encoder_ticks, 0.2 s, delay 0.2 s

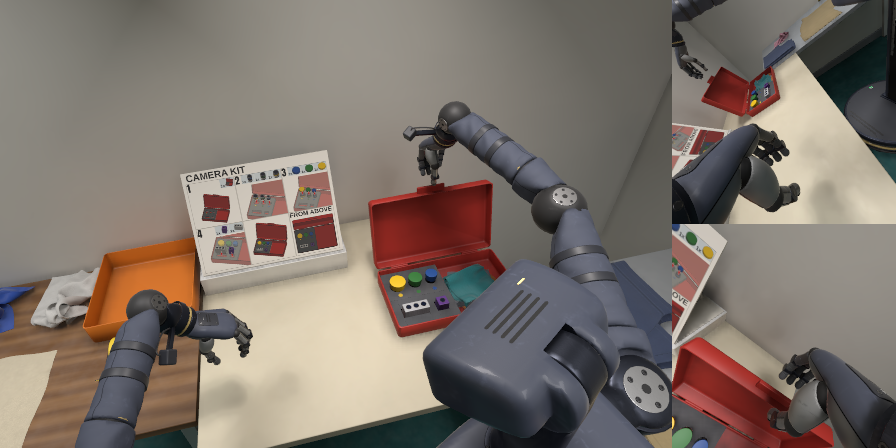R joints 110 26 -104 36 94 -73 20, 742 -327 306, -12 1 -99, 98 -18 -12, 44, tips 15 18 124, 21 76 125, 4 76 125, -12 76 121, -28 79 110. L joints 88 61 -83 83 123 -82 -71, 524 304 173, 0 0 -100, 2 100 0, 41, tips 15 -19 124, 21 -75 125, 4 -75 125, -13 -74 122, -27 -77 110. Torso joints 648. Base. Camera -77 249 977, 72 -26 -64, -39 -92 -7
3298,2346,861,2461,3118,1218,2278,44,15,18,124,21,76,125,4,76,125,-12,76,121,-28,79,110,3044,2744,1105,2994,3446,1118,1243,41,15,-19,124,21,-75,125,4,-75,125,-13,-74,122,-27,-77,110,648,0,0,2048

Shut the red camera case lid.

3266,2271,878,2305,3128,1217,2206,27,16,33,122,21,67,124,4,71,124,-12,75,121,-28,77,110,3044,2744,1106,2993,3446,1118,1243,41,15,-19,124,21,-75,125,4,-75,125,-13,-75,122,-27,-77,110,648,0,0,2048
